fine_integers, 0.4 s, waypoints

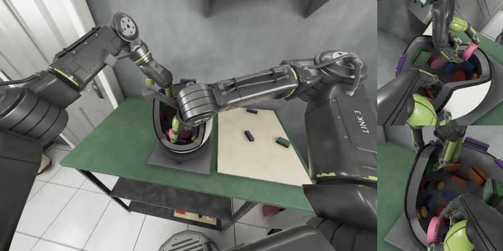R 413 -50 179, 6 33 -94, 91 -40 -8, 28, tips 14 17 124, 15 75 125, 6 45 63, -10 42 56, -22 42 51. L 546 -21 247, 25 6 -97, 48 86 18, 27, tips 16 -25 124, 27 -67 125, 8 -66 125, -10 -43 56, -22 -42 51. Base. Camera 103 -19 501, 71 -18 -68, -24 -97 0
41256,-4990,17878,-24152,-15557,-3399,2811,1441,1665,12422,1481,7456,12530,620,4495,6270,-1033,4242,5626,-2185,4159,5097,54557,-2052,24718,7550,28127,1869,2652,1565,-2499,12374,2672,-6700,12542,819,-6602,12530,-986,-4301,5592,-2182,-4165,5061,0,0,0

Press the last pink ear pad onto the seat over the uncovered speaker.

49116,-4454,16827,-24481,-17275,-9515,1276,1541,3365,12121,1663,5751,12225,620,4474,6333,-1055,4270,5617,-2135,4130,5140,54633,-2270,24305,7587,28040,2012,1159,2365,-7799,9074,2191,-4577,11830,486,-4083,11226,-1010,-4245,5572,-2111,-4086,5128,-7,-12,0
